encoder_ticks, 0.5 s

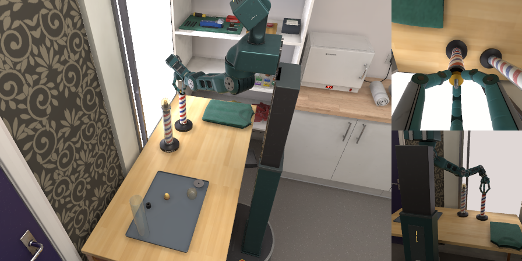R joints 39 58 42 -38 -88 -108, 499 -422 305, 0 0 -100, 40 92 0, 24, tips 0 -21 151, 16 10 151, -18 10 151. Torso joints 790. Base. Camera -56 1059 1271, 23 -73 -64, -96 -29 -1
2488,2710,2526,1613,1046,817,24,0,-21,151,16,10,151,-18,10,151,790,0,0,2048

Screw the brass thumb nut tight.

2484,2776,2383,1591,1026,963,30,0,-24,152,20,11,151,-21,12,151,790,0,0,2048
